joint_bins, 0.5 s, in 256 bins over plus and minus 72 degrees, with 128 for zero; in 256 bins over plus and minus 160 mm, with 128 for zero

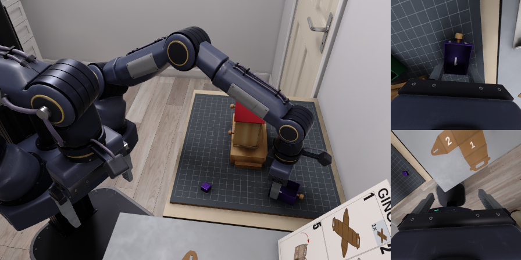R joints -34 21 -14 82 -14 84 23, 450 -121 256, 0 0 -100, 0 -100 0, 110. L joints -1 58 -12 50 -10 71 7, 645 269 33, 0 0 -100, 17 -99 0, 53. Torso joints 439. Base. Camera 782 -276 700, -46 59 -66, 80 61 -1

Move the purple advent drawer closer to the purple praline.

128 128 128 128 128 128 128 255 127 118 135 134 121 133 91 118 128 128 128 128
